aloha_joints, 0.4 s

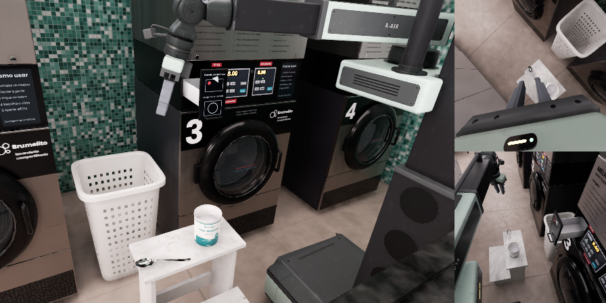R joints -77 212 -4 -76 -164, 247 768 1059, 12 22 -97, 88 -48 0, 26. Torso joints 807. Camera -522 1054 1331, 75 -50 -43, -51 -85 8
[-1.341, 0.212, -0.069, -1.332, -2.867, 0.24, 0.807]

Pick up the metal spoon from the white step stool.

[-1.342, 0.208, -0.073, -1.318, -2.864, 0.24, 0.759]
